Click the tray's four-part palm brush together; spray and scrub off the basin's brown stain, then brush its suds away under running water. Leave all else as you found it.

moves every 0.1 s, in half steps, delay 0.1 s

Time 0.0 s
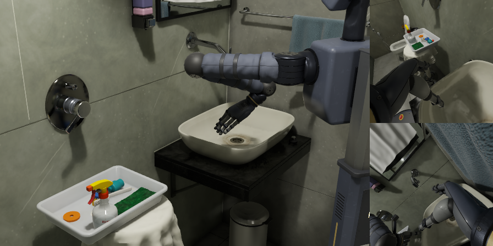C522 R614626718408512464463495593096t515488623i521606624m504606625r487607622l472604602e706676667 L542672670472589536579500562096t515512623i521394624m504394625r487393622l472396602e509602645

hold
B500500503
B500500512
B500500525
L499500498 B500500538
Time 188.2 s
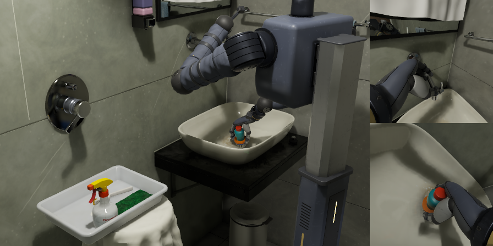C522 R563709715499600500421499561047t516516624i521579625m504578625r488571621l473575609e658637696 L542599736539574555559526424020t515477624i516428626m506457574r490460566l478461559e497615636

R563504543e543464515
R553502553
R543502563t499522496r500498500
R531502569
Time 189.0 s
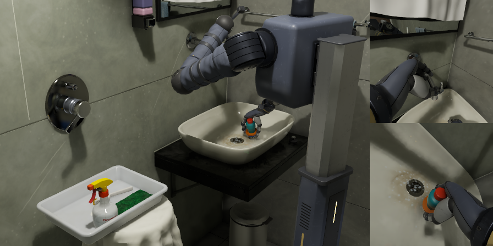C522 R577709738500600500421500561047t514516624i521578625m504578625r488572622l473575609e666625704 L542599736539574555559526424020t515477624i516428626m506457574r490460566l478461559e497615636

R468502548
R477502526
Rt502523495r500498500
hold
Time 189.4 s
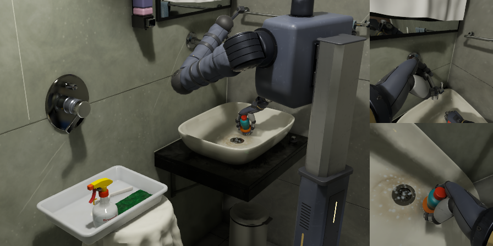C522 R571710748500600500421500561047t513516624i521578625m504578625r488572622l473575609e658625708 L542599736539574555559526424020t515477624i516428626m506457574r490460566l478461559e497615636

hold
R502502503494500505500r500499500
R506502505487500509500
R508504507481500514500
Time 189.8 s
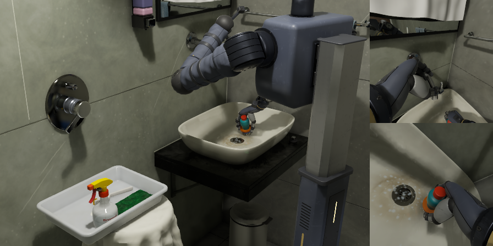C522 R571710748498600497421500561047t514516624i521578625m504578625r488572622l473575609e658625709 L542599736539574555559526424020t515477624i516428626m506457574r490460566l478461559e497615636

R509504509476500518500
R510504510477500519500
R510504510480502517500t503523496e498500501
R506504508482502513500t502514498i500492499m500495499r500499500
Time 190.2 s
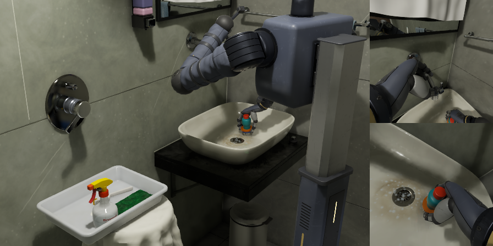C522 R572710749485597481421500561047t514516624i521578625m504578625r488572622l473575609e657619713 L542599736539574555559526424020t515477624i516428626m506457574r490460566l478461559e497615636

R502502503489500508500t500502500i500499500m500499500r499500500
Rt499499500i500501500m500501500r500502500l500501500
Rt499498500i500502500m500503500r500503500l500503500
Rt499497500i500503500m500504500r501504500l500505500
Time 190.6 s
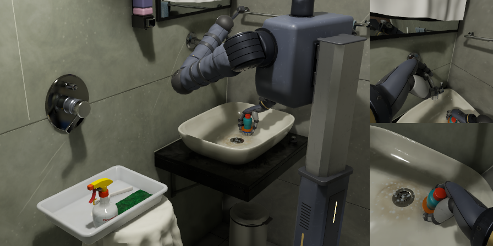C522 R573710750481595474421501561050t515514624i521579625m504579625r487573622l473575609e657622711 L542599736539574555559526424020t515477624i516428626m506457574r490460566l478461559e497615636

Rt500494500i500506500m500506500r500509500l500509500
Rt500491500i500509500m500509500r500514500l500511500
Rt501493500m500507500r500513500
Rr500507500l501504499
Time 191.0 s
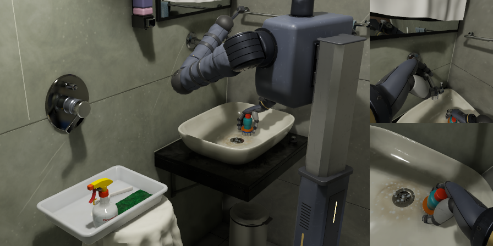C522 R573710750481595474421501561067t514506624i521588625m504588625r487586622l472588610e657622711 L542599736539574555559526424020t515477624i516428626m506457574r490460566l478461559e497615636

Rl500503499
hold
hold
hold
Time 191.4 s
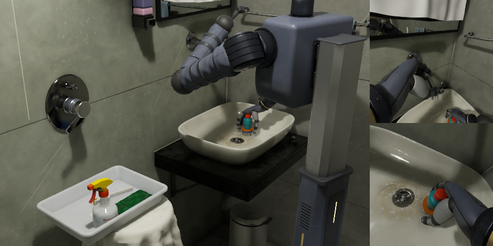C522 R573710750481595474421500561071t515504624i521590625m504590625r488590622l473590609e657622711 L542599736539574555559526424020t515477624i516428626m506457574r490460566l478461559e497615636

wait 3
R500496500503500498500
R500490500511500492500
R500484500518500487500
R500486500521500485500
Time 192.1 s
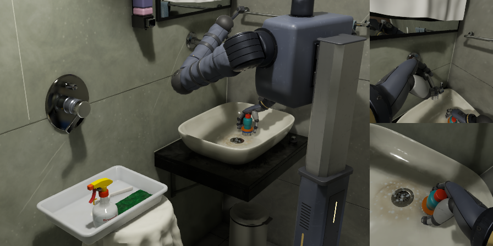C522 R573710750483596478421500561071t515504624i521590625m504590625r488590622l472592608e657620712 L542599736539574555559526424020t515477624i516428626m506457574r490460566l478461559e497615636

R498490501521500482500
R498496501520500483500
R498496501518500487500
R500498500513500491500
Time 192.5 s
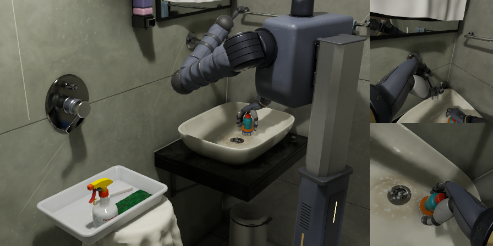C522 R573707751495600493421500561071t515504624i521590625m504590625r488590622l472592608e658619712 L542599736539574555559526424020t515477624i516428626m506457574r490460566l478461559e497615636

R500498503508500494500
R501500502505500496500
R500500500
hold
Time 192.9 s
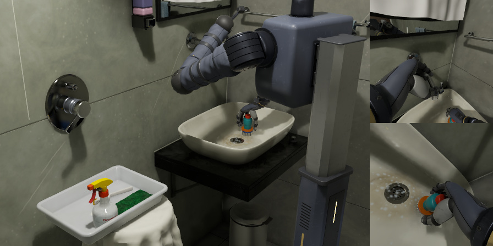C522 R573707752500600500421500561071t515504624i521590625m504590625r488590622l472592608e659621711 L542599736539574555559526424020t515477624i516428626m506457574r490460566l478461559e497615636

hold
hold
Re503514488
Re505528476
R500502497e503534470
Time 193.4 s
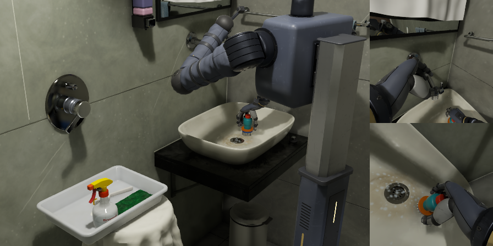C522 R573707752500600500421500561071t515504624i521590625m504590625r488590622l472592608e659622710 L542599736539574555559526424020t515477624i516428626m506457574r490460566l478461559e497615636

Re502536469
Re501536467
Re497536465
Re494536465
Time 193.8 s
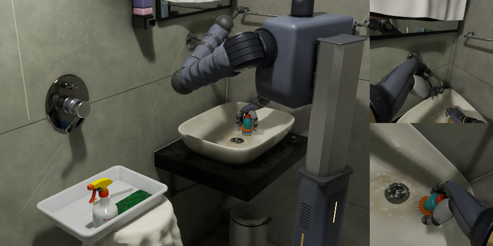C522 R573707752500600500421500561071t515504624i521590625m504590625r488590622l472592608e659630704 L542599736539574555559526424020t515477624i516428626m506457574r490460566l478461559e497615636

R500500500e490536463
Re487536462
Re489528468
hold
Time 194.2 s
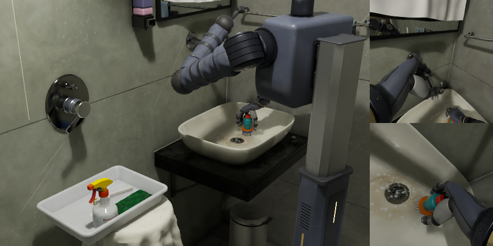C522 R573707752500600500421500561071t515504624i521590625m504590625r488590622l472592608e657637696 L542599736539574555559526424020t515477624i516428626m506457574r490460566l478461559e497615636

R500500500
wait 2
R500500500t500501500i500499500m500499500
R500502497i500498500r500499500l500499500
R500504497t500506500i500496500m500498500
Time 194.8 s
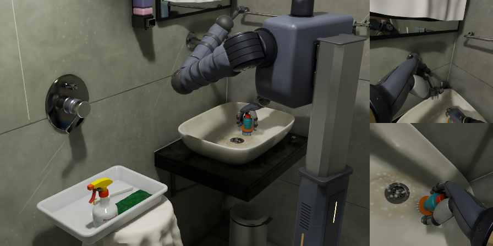C522 R573707752500600500421500561071t515504624i521590625m504589625r488590622l472592608e657639694 L542599736539574555559526424020t515477624i516428626m506457574r490460566l478461559e497615636

R499506496t500501500i500499500m500499500
hold
hold
Rt500504500i500495500m500496500r500496500l499500499
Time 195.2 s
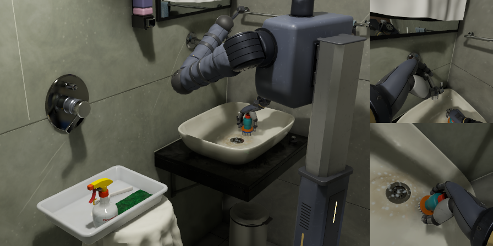C522 R573708751500600500421500561067t515506624i521587625m504588625r488589622l473587610e657639693 L542599736539574555559526424020t515477624i516428626m506457574r490460566l478461559e497615636

R502502499t500511500i500489500m500488500r500489500l499492499
Rt500507500i500496500m500498500r500493500l499497499
Rt500501500i500498500m500498500r500498500l500504498
Rt500502500i500498500m500498500r500494500l500499499
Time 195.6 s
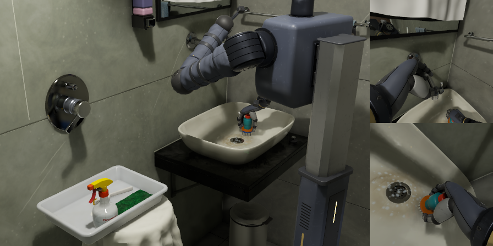C522 R573709751500600500421500561054t515512624i521581625m504581625r488581622l473580610e657639693 L542599736539574555559526424020t515477624i516428626m506457574r490460566l478461559e497615636

Rt501512499i500492500m500494499l500493500
Rt501522497i500488499m500493499l500493500
Rt502524496i500487499m500493499
Rt502525495i499485498m500491498r500498500l500498500
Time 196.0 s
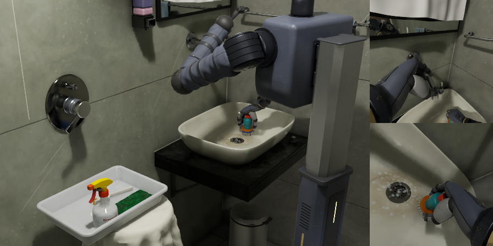C522 R573709751500600500421500561052t515513624i521580625m504580625r488575622l472578609e657639693 L542599736539574555559526424020t515477624i516428626m506457574r490460566l478461559e497615636

Rl500497500
Ri499484497m501490498l500498500
Rt501523495
hold
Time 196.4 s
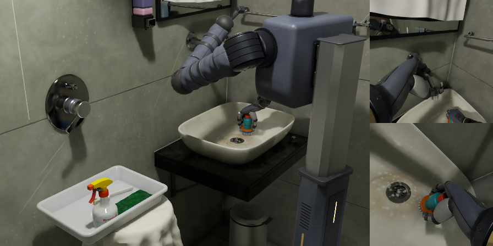C522 R573709751500600500421500561050t515515624i521580625m503580625r488573622l472575609e657639693 L542599736539574555559526424020t515477624i516428626m506457574r490460566l478461559e497615636

hold
hold
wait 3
R479502508
R456504517
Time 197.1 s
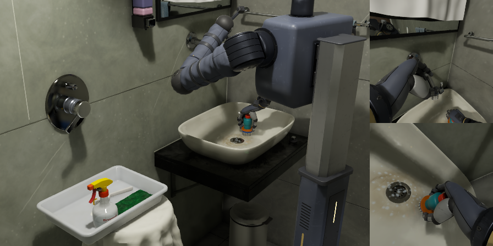C522 R573709751500600500421500561050t515514624i521579625m504579625r488573622l472575609e657639693 L542599736539574555559526424020t515477624i516428626m506457574r490460566l478461559e497615636

R440504516
R434504508
R433502497
R435502485
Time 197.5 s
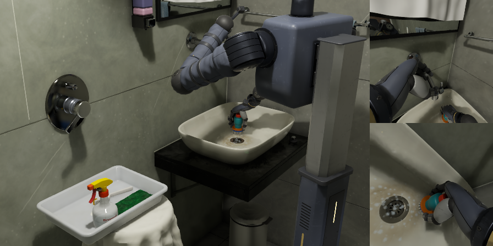C522 R562709754500600500421500561050t515514624i521579625m504579625r488573622l472575609e645641696 L542599736539574555559526424020t515477624i516428626m506457574r490460566l478461559e497615636

R438504473
R441504464
R449504453
R457504445
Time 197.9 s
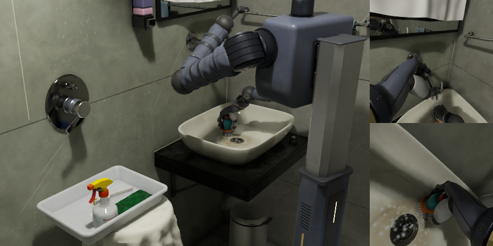C522 R549709749500600500421500561050t515514624i521579625m504579625r488573622l472575609e635643694 L542599736539574555559526424020t515477624i516428626m506457574r490460566l478461559e497615636

R468504436
R479504434
R492504431
R505504429
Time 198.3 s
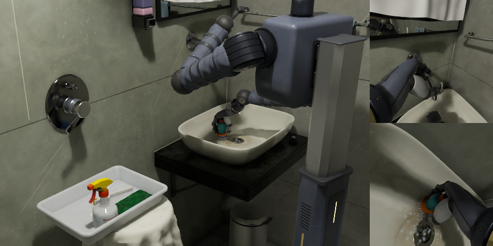C522 R541709735500600501421500561050t514514624i521579625m504579625r488573622l472575609e632647688 L542599736539574555559526424020t515477624i516428626m506457574r490460566l478461559e497615636

R519504431
R531504438
R546504447
R557504456
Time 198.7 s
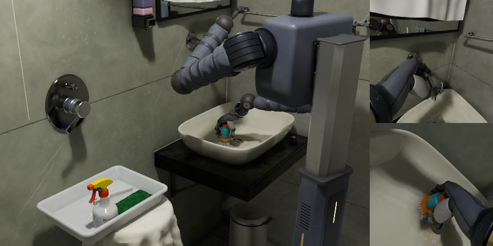C522 R545709721500600501421499561050t514514624i521579625m504579625r488573622l472575609e639650680 L542599736539574555559526424020t515477624i516428626m506457574r490460566l478461559e497615636

R566504469
R570506481
R570504498
R571504513
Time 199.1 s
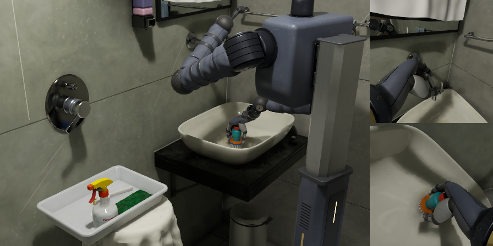C522 R558709715499600501421499561050t515515624i521579625m504579625r488573622l472575609e652650675 L542599736539574555559526424020t515477624i516428626m506457574r490460566l478461559e497615636

R567504528
R561504540
R552504551
R542504558
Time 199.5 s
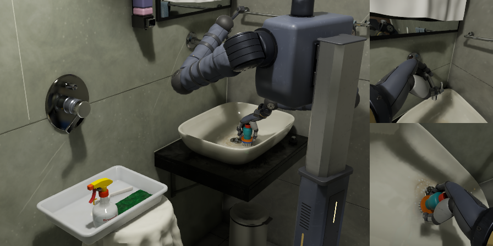C522 R571709722500600500421499561050t515514624i521579625m504579625r488573622l472575609e663646677 L542599736539574555559526424020t515477624i516428626m506457574r490460566l478461559e497615636

R528502566
R516502570
R501502569
R485502568
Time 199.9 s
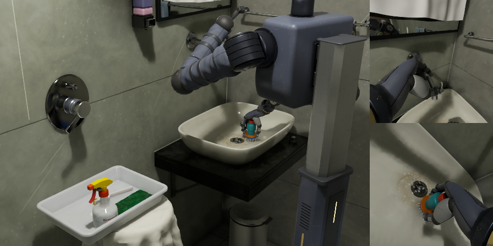C522 R576709734500600500421500561050t515514624i521579625m504579625r488573622l472575609e665641685 L542599736539574555559526424020t515477624i516428626m506457574r490460566l478461559e497615636

R469502560
R456502552
R444502536
R438502523
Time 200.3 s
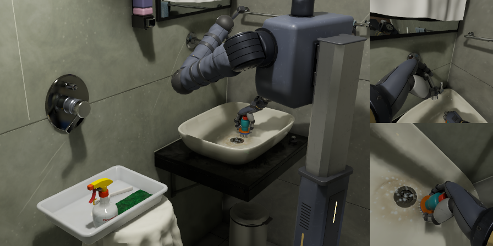C522 R570709746500600500421500561050t515514624i521579625m504579625r488573622l472575609e655641692 L542599736539574555559526424020t515477624i516428626m506457574r490460566l478461559e497615636

R433502507
R433504492
R436504477
R442504465e462510493
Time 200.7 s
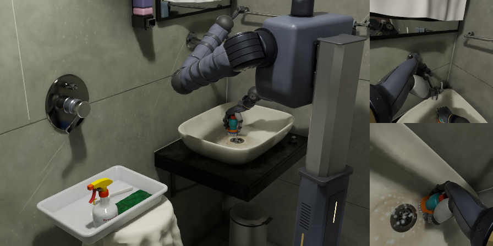C522 R554709748500600500421500561050t515514624i521579625m504579625r488573622l472575609e642642694 L542599736539574555559526424020t515477624i516428626m506457574r490460566l478461559e497615636

R450504452e474512484
R458506439t506525496i500487499
R470504435
R485502432
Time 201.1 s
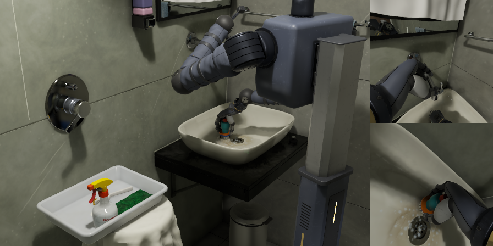C522 R544709738500600500421500561050t515514624i521579625m504579625r488573622l472575609e635645691 L542599736539574555559526424020t515477624i516428626m506457574r490460566l478461559e497615636

R502504432
R518504433t500524495i499485497
R531504438
R544504445
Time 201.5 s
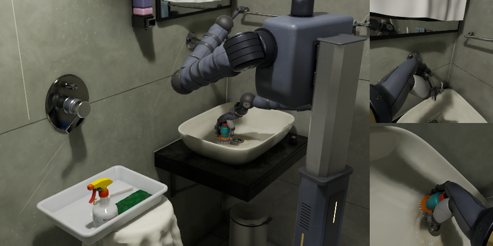C522 R545709723499600501421499561050t516515624i521579625m504579625r488573622l472575609e638649683 L542599736539574555559526424020t515477624i516428626m506457574r490460566l478461559e497615636

R558504460
R567504473
R572504490
R572502504
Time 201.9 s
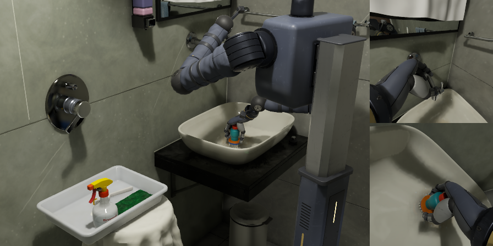C522 R556709716499600501421499561050t516515624i521579625m504579625r488573622l472575609e651650678 L542599736539574555559526424020t515477624i516428626m506457574r490460566l478461559e497615636

R568502522
R563502536
R554502547
R551506557
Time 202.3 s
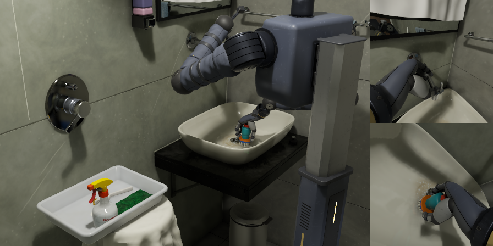C522 R568708721498600500421499561050t518515624i521580625m504580625r488573622l472575609e662645679 L542599736539574555559526424020t515477624i516428626m506457574r490460566l478461559e497615636

R542512568500500497500t497523496i499484498
R523508570
R505500571
R487496567
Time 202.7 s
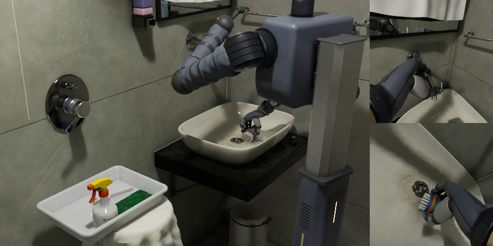C522 R575710735500600500421500561048t514515624i521578625m504579625r488573622l472575609e665641686 L543599736539574555559526424020t515477624i516428626m506457574r490460566l478461559e497615636

R473496554
R469498542t502523495i499487498r500499499l500498500
R480498524m501495499r500495499
hold
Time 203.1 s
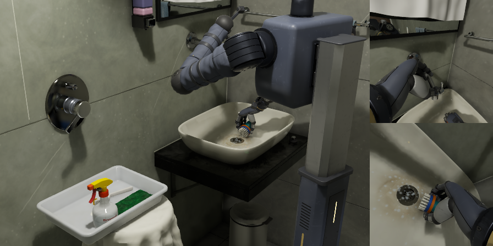C522 R570709745500600500421500561047t514516624i521578625m504577625r488574622l473575609e657639693 L542599736539574555559526424020t515477624i516428626m506457574r490460566l478461559e497615636

hold
Ri499486498r500498499l500499500
R500498500
hold
